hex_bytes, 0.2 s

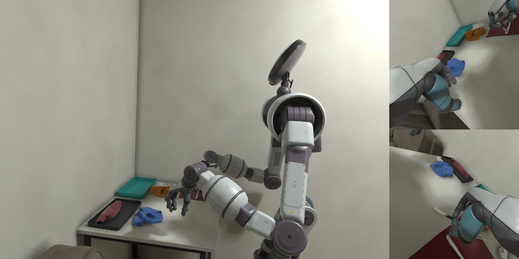R 30 641 1639, 1 100 0, -93 1 -36, 0, tips 24 45 133, 28 67 135, 9 54 84. L -44 574 1214, 0 100 0, 73 0 -68, 48, tips 21 -24 153, 30 -92 154, 6 -93 154. Base. Camera 704, 1 14 99, 100 -6 0

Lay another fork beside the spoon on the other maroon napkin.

7327478067F27F1950FFF800800800800800800800800800800800800800800800973800800800800800800800800800800800800
